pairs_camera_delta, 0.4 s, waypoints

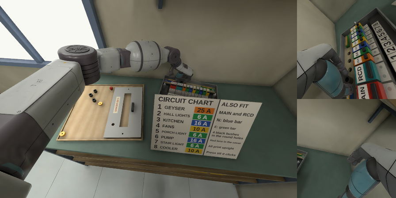R 564 -59 320, 0 62 79, 54 -66 52, 119, tips 21 -14 152, 30 130 154, 6 130 155. L 240 -129 821, 1 45 89, -100 2 0, 14, tips 22 -34 153, 23 -83 155, 9 -55 84. Base. Head 3 52. Camera 624, 0 -62 -79

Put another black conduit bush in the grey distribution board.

R: rotation rx=+0.0 ry=+0.1 rz=-0.1 thumb thumb_x=+0 thumb_y=+0 thumb_z=+0 index index_x=+0 index_y=+0 index_z=+0 | L: position x=-2 y=-18 z=-24 grip=-1 thumb thumb_x=-1 thumb_y=+0 thumb_z=+0 index index_x=+0 index_y=+0 index_z=+0 middle middle_x=+0 middle_y=+1 middle_z=+8 | base forward=+0 left=+0 turn_left=+0.0
